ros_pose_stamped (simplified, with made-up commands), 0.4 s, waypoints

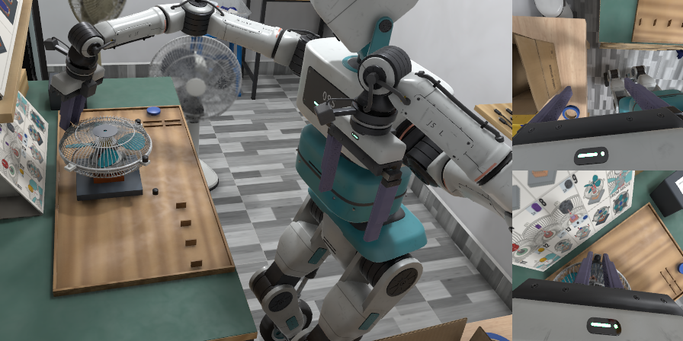R 630 -418 140, 18 -26 -95, -82 -57 0, 24. L 281 279 307, 0 0 -100, 0 -100 0, 128. Base. Camera 788 804 865, -42 -70 -58, -89 45 10
right_pose: {position: {x: 0.6300, y: -0.4184, z: 0.1404}, orientation: {x: 0.874, y: -0.458, z: 0.144, w: 0.075}}
right_gripper: {position: 0.0239}
left_pose: {position: {x: 0.2813, y: 0.2785, z: 0.3071}, orientation: {x: -1.000, y: 0.000, z: 0.000, w: 0.000}}
left_gripper: {position: 0.1280}
base: {forward: 0.0000, left: 0.0000, turn_left: 0.000}

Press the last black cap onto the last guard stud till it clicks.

right_pose: {position: {x: 0.6274, y: -0.4143, z: 0.1536}, orientation: {x: 0.874, y: -0.458, z: 0.145, w: 0.075}}
right_gripper: {position: 0.0288}
left_pose: {position: {x: 0.2812, y: 0.2785, z: 0.3070}, orientation: {x: -1.000, y: 0.000, z: 0.000, w: 0.000}}
base: {forward: -0.0001, left: 0.0001, turn_left: 0.000}
